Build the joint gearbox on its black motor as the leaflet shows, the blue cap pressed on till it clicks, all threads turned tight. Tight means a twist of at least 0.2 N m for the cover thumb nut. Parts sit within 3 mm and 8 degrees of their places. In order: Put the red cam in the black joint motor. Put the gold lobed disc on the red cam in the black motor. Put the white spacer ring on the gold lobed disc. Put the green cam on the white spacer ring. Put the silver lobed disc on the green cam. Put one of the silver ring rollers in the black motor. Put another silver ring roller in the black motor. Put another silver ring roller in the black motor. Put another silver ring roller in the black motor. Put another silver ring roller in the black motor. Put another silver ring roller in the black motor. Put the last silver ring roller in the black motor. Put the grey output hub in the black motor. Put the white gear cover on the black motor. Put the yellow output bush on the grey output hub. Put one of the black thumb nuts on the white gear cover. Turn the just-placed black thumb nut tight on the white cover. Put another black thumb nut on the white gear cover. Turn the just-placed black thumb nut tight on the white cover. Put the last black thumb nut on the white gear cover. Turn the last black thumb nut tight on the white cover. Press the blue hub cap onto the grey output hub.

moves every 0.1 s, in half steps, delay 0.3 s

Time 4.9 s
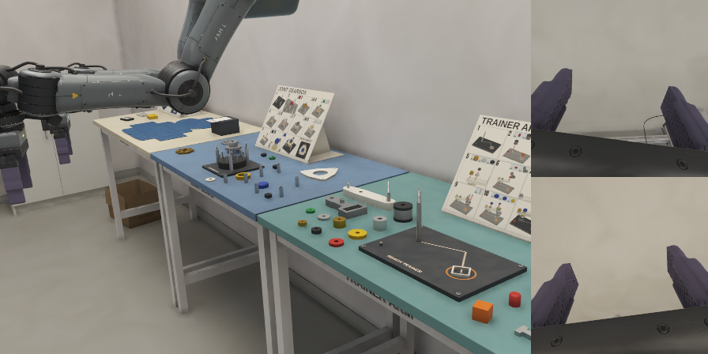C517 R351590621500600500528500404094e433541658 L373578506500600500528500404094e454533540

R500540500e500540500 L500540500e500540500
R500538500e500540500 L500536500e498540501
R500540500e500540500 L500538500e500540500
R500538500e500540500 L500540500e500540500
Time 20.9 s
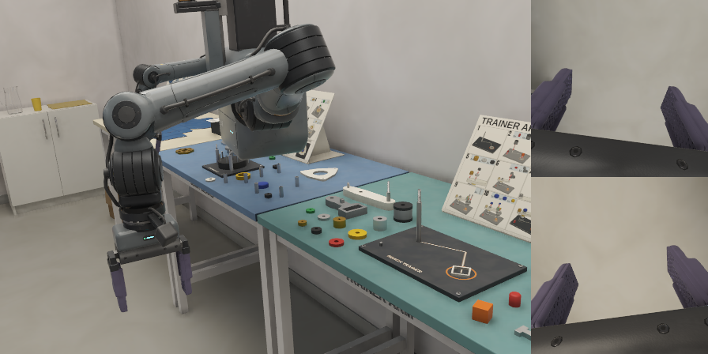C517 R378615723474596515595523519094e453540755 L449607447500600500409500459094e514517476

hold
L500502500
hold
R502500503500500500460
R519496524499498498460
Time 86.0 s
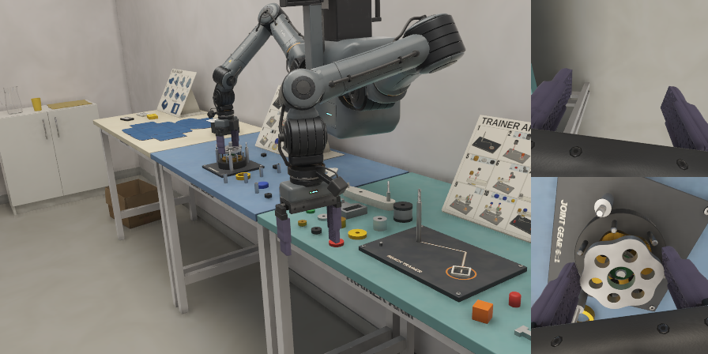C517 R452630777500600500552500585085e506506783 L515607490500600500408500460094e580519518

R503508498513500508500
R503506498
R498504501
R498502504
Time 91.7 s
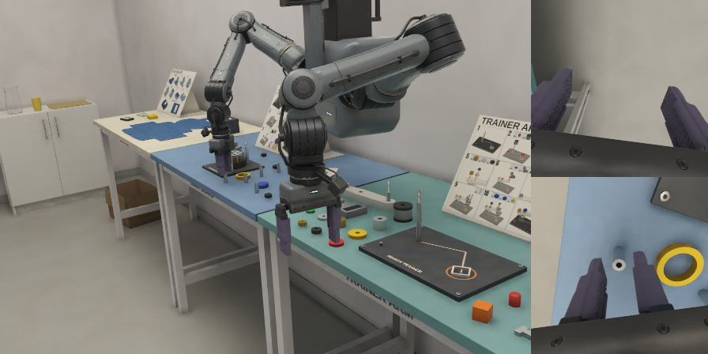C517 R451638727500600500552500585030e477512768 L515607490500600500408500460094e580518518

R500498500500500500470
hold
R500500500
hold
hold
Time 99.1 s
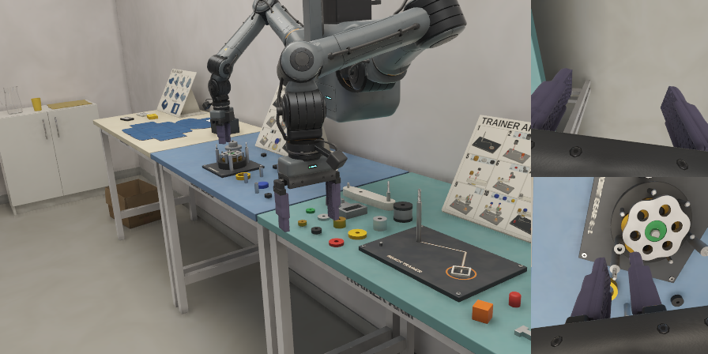C517 R450618764500600500552500585023e501496782 L515594490500600500408500460094e580505518

Re487492509 L500458500e500458500
R500500500e487492509 L500460500e500460500
Re490494510 L500462500e500462500
Re491496508 L500466500e499464498
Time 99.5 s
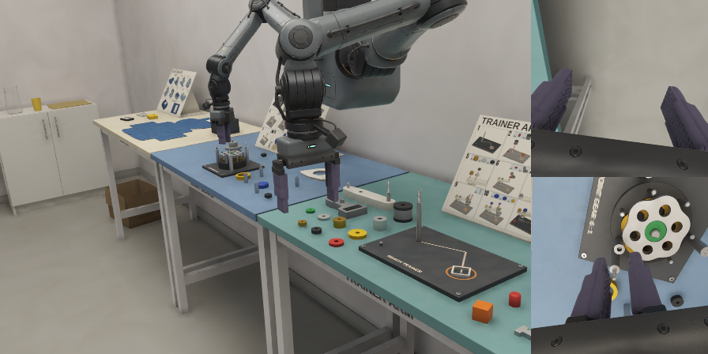C517 R450618764500600500552500585023e497494784 L515585490500600500408500460094e580496519

R500498500e491496508 L500470500e499466498
Re495496506 L500472500e499470498
Re496498505 L500476500e500476500
Re498498504 L500480500e500482500
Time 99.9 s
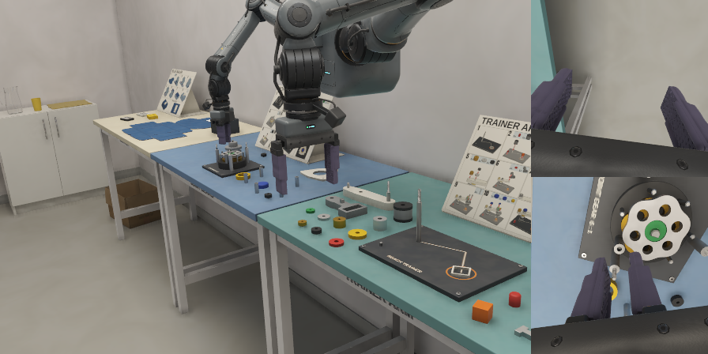C517 R450618764500600500552500585023e494492786 L515576490500600500408500460094e580488519

L500486500e500486500
L500492500
hold
L500498500
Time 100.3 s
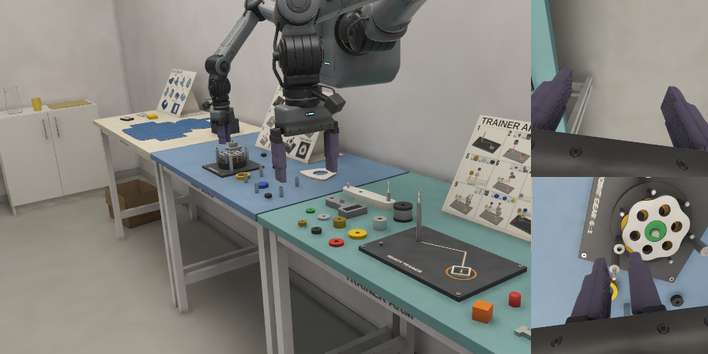C517 R450618764500600500552500585023e493492787 L515571490500600500408500460094e580482518

hold
hold
R505500497500500500507
R526502482
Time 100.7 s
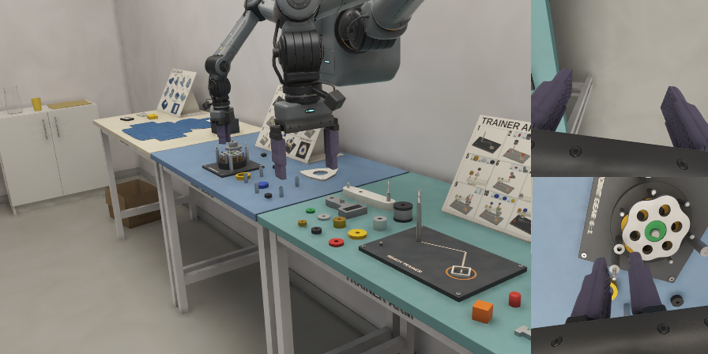C517 R450618764500600500552500585023e493492787 L515570490500600500408500460094e580481518

R550508463
R570514449
R581518441
R584522439
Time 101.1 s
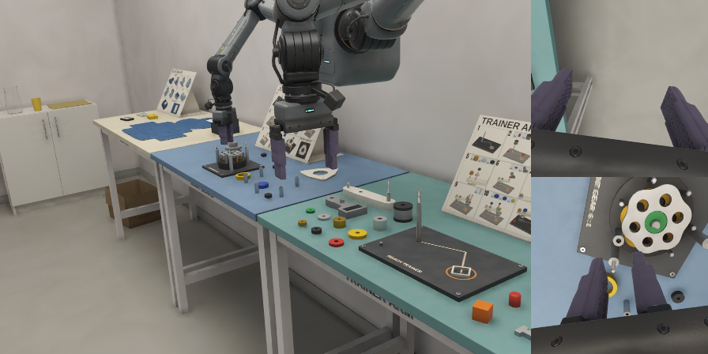C517 R454618761500600500552500585030e494492788 L515570490500600500408500460094e580481518

R581526441
R574532446
R563536454
R545540466
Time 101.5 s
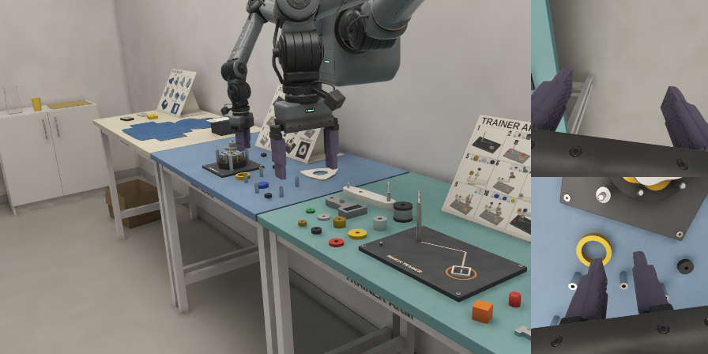C517 R472623748500600500552500585030e495494789 L515570490500600500408500460094e580481518

R526538482
R512522492
R502506499
hold
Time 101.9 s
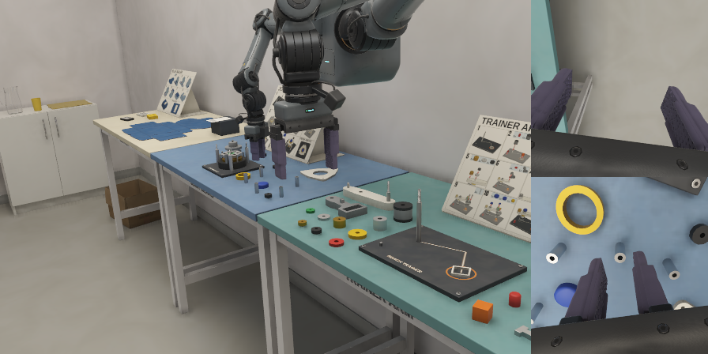C517 R483630739500600500552500585030e500510793 L515570490500600500408500460094e580481518

R500500500
R500502500
R499516498
R499530498
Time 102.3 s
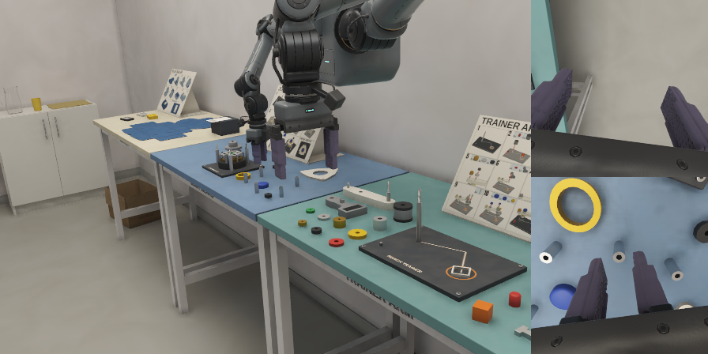C517 R484633739500600500552500585030e502516794 L515570490500600500408500460094e580481518

R502534499
R500528500
R498516501
R500506500
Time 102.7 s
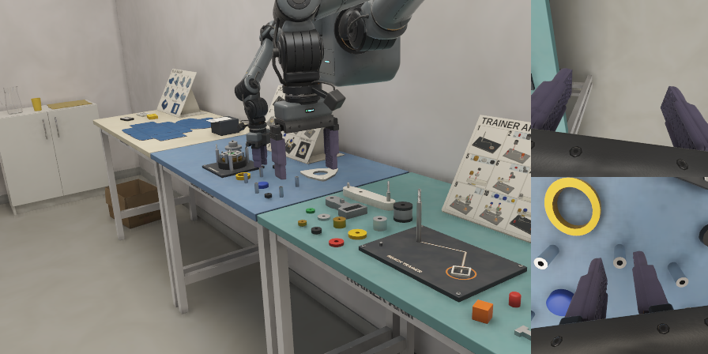C517 R484637738500600500552500585030e505522795 L515570490500600500408500460094e580481518

hold
R500500500498500501470
hold
R498498501500500500500
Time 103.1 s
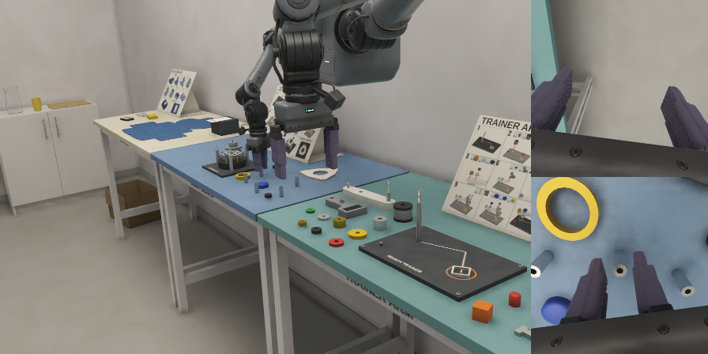C517 R484641738500600500552500585030e508527795 L515570490500600500408500460094e580481518

hold
R500500500
hold
hold
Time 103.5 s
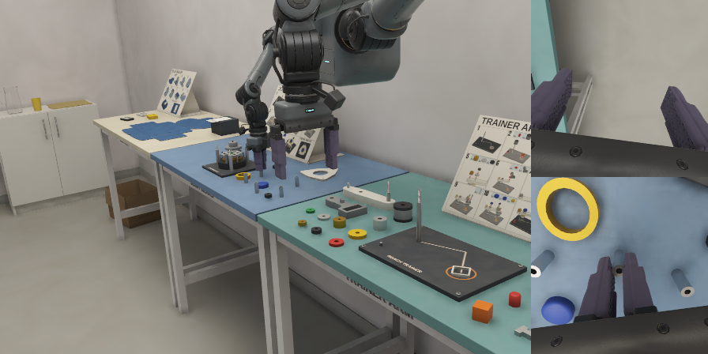C517 R484640738500600500552500585013e508526795 L515570490500600500408500460094e580481518

hold
R500474500
R495446503
R480432521e441378482
R466432538e446360472
R452438553
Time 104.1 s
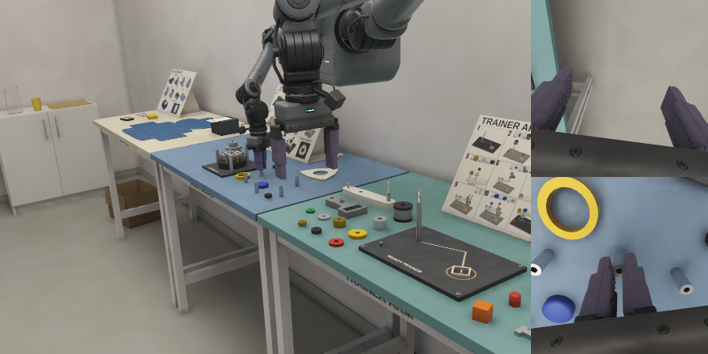C517 R485638738500600500552500585013e506523795 L515570490500600500408500460094e580481518

R441446563
R436458569
R437470571
R446486562
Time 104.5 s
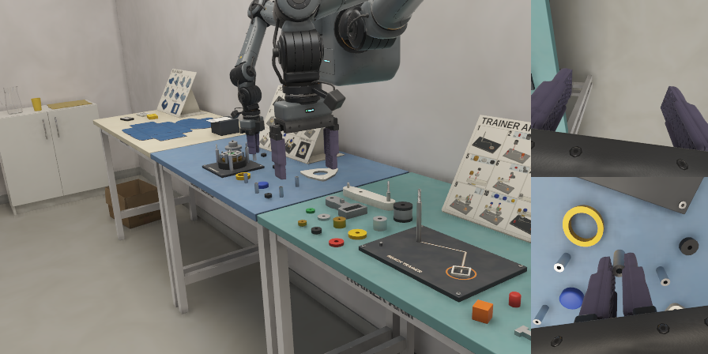C517 R479625744500600500552500585013e495495789 L515570490500600500408500460094e580481518

R454502549
R470522531
R486532515
R499524506
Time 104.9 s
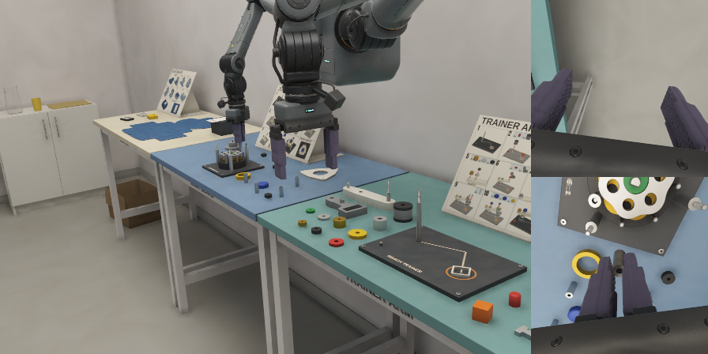C517 R464617761500600499552500585013e496484786 L515570490500600500408500460094e580481518

hold
hold
hold
R502504499
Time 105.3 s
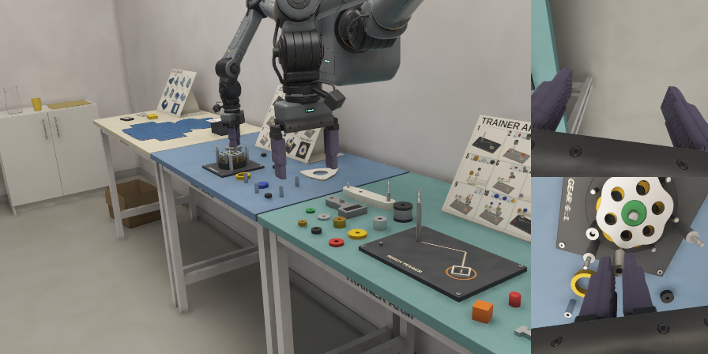C517 R460622765500600499552500585013e495490788 L515570490500600500408500460094e580481518

R502508496e494504499
R504510495
R504508495
R503510498
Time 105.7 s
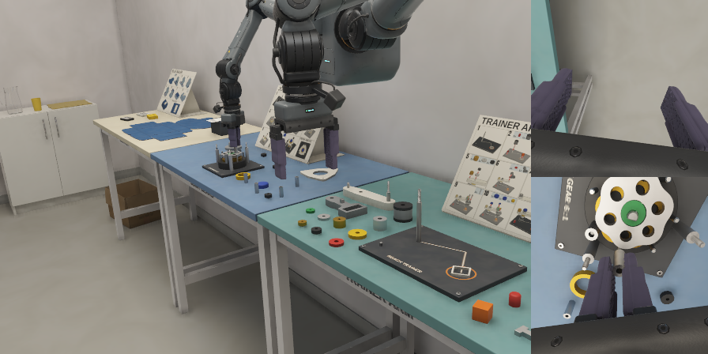C517 R460623765500600500552500585013e495490788 L515570490500600500408500460094e580481518

R500510500
hold
R500502500
hold
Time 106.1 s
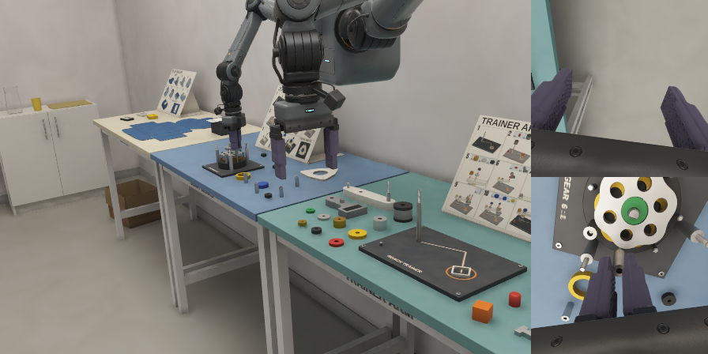C517 R461625764500600500552500585013e494492788 L515570490500600500408500460094e580481518

hold
R500508500
R500516500
R502518499
R500516500
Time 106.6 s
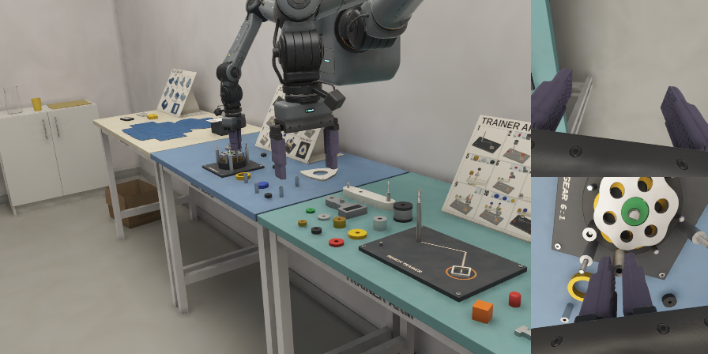C517 R461625764500600500552500585013e494493789 L515570490500600500408500460094e580481518

R500516500
R500514500
R500510500
R500506500
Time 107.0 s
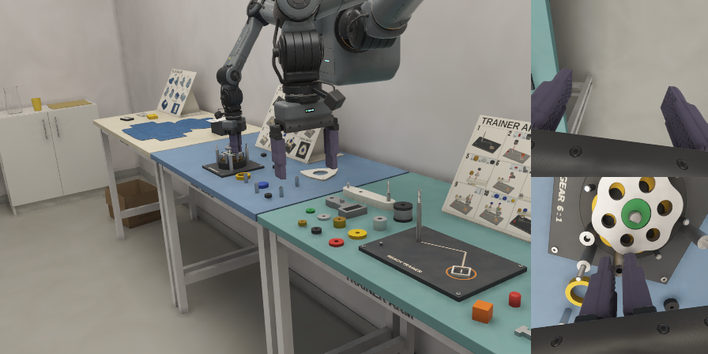C517 R461629764500600500552500585013e495498790 L515570490500600500408500460094e580481518

hold
hold
R500502500500500500510
R500502500500500500509
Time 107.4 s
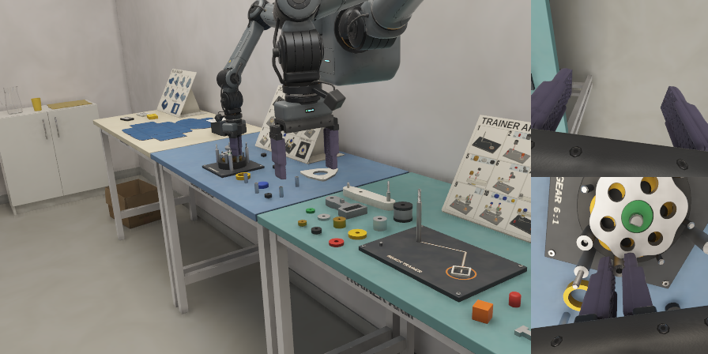C517 R461631764500600500552500585013e496501791 L515570490500600500408500460094e580481518

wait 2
R500496500
R500474500
R500452500500500500508
R503436498
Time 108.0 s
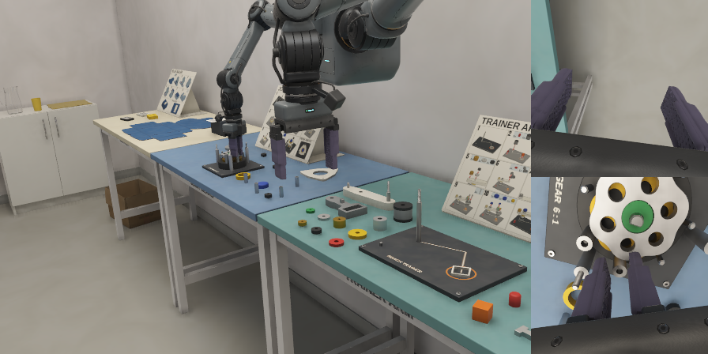C517 R461632764500600500552500585022e496501791 L515570490500600500408500460094e580481518

R515434494
R543454482
R570482471
R587504464
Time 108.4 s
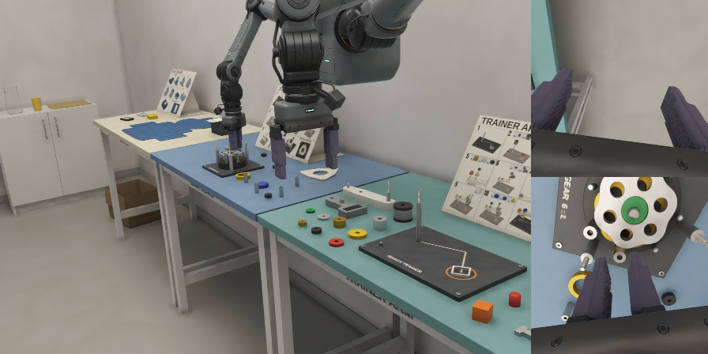C517 R461624764500600500552500585022e495489788 L515570490500600500408500460094e580481518

R590518462
R592530461
R590538462
R582542467
